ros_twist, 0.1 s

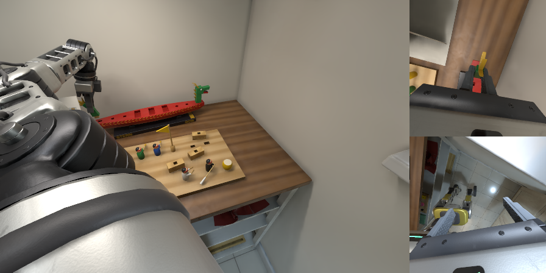R 280 -210 404, 0 0 -100, 30 -95 0, 110. L 79 783 142, -25 7 -97, 28 96 0, 17. Base. Head 52 42. Camera 92 66 480, 46 59 -66, 78 -62 0

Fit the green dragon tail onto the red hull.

right_twist: {linear: {x: 0.000, y: 0.000, z: 0.000}, angular: {x: 0.00, y: 0.00, z: 0.00}}
right_gripper: {position: 0.110}
left_twist: {linear: {x: 0.006, y: 0.001, z: -0.025}, angular: {x: 0.00, y: 0.00, z: 0.00}}
left_gripper: {position: 0.000}
cmd_vel: {linear: {x: 0.000, y: 0.000}, angular: {z: 0.00}}
head: {pan: 0.00, tilt: 0.00}
